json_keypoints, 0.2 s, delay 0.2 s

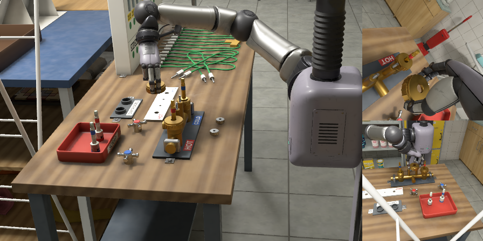R 483 -146 950, 0 -1 -100, -19 98 -1, 47, tips 13 10 104, 20 69 105, 5 69 105, -9 36 47. Base. Camera 168 1147 1495, 17 -88 -44, -99 -16 -6
{"arm": {"points": [483.1, -145.2, 1070.1, 489.7, -178.6, 950.3, 476.9, -113.1, 949.9], "thumb": [12.5, 9.9, 104.5], "index": [20.4, 69.2, 105.2], "middle": [4.9, 69.2, 105.2], "ring": [-8.7, 35.6, 47.2]}, "base": [0.0, 0.0, 0.000]}

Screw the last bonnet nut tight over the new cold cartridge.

{"arm": {"points": [427.5, -215.8, 1088.5, 415.1, -238.7, 968.5, 439.0, -192.9, 968.5], "thumb": [13.0, 27.4, 101.7], "index": [19.7, 61.5, 104.4], "middle": [4.9, 59.6, 103.3], "ring": [-8.7, 35.3, 47.9]}, "base": [-0.1, -0.1, 0.000]}
